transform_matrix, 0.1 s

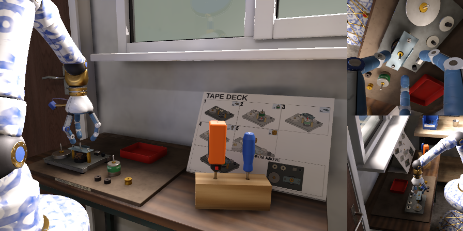R 331 330 119, 0 0 -100, 92 39 0, 58, tips 0 -37 147, 32 18 146, -32 18 147. Base. Camera 45 -561 377, 60 77 -20, 79 -62 -1
matrix: -0.393 0.920 0.002 0.331 0.920 0.393 0.002 0.330 0.001 0.003 -1.000 0.119; gripper: 0.058; thumb: 0.000 -0.037 0.147; index: 0.032 0.018 0.146; middle: -0.032 0.018 0.147
base: 0.000 0.000 0.000

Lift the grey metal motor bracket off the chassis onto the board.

matrix: -0.393 0.919 0.001 0.331 0.919 0.393 0.002 0.329 0.001 0.002 -1.000 0.104; middle: -0.032 0.018 0.146
